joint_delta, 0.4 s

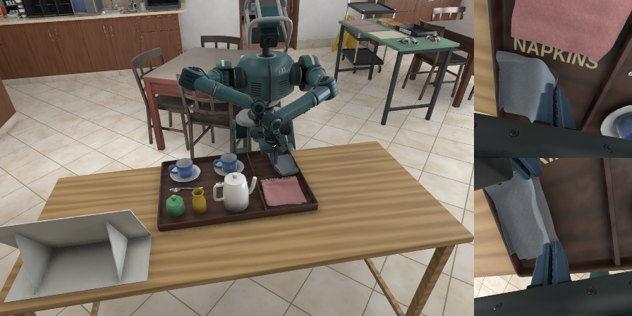R joints 114 28 -119 123 -89 52 -90, 370 -44 85, 12 21 -97, 4 -98 -21, 2. L joints 99 -2 -108 65 -70 86 66, 475 -36 83, -13 10 -99, 3 -99 -11, 3. Torso joints 354. Base. Camera 1583 -268 863, -83 5 -56, 9 100 -4

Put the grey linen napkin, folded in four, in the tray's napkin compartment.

R480555459518455455476501 L471427481415490512494501 T501 B500500500
